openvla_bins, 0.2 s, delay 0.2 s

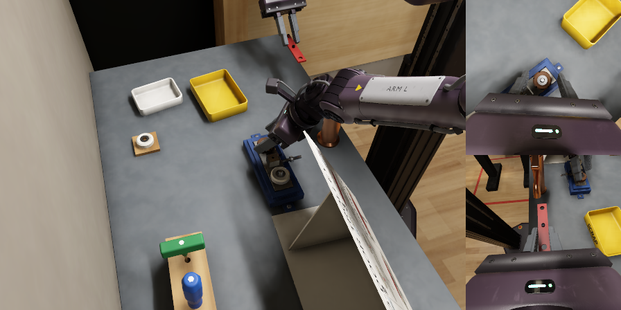R 151 -301 1073, 24 97 6, -95 24 -18, 21. L 75 -39 941, -49 34 80, 43 -71 56, 59. Base. Camera 774, -2 -63 -78

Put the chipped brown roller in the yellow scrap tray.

128 128 128 128 128 128 0 128 129 130 128 129 128 119 128 128 128
